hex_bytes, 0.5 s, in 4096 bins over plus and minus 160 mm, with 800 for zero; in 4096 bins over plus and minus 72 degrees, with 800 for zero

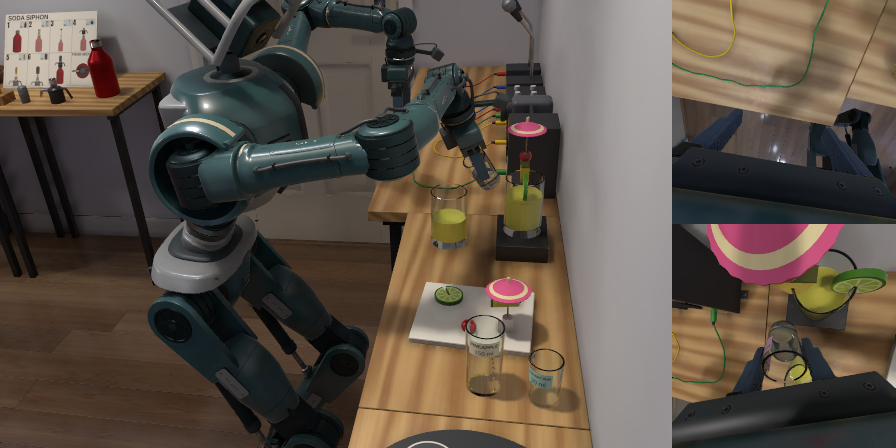R 242 583 1238, 35 92 16, 10 14 -99, 49. L 114 560 1531, 0 100 0, -24 0 -97, 110. Base. Camera 742, -4 49 87, 100 8 0

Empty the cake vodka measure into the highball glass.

6F78357C48BAAC67D6A4E800800800800800800000800800800
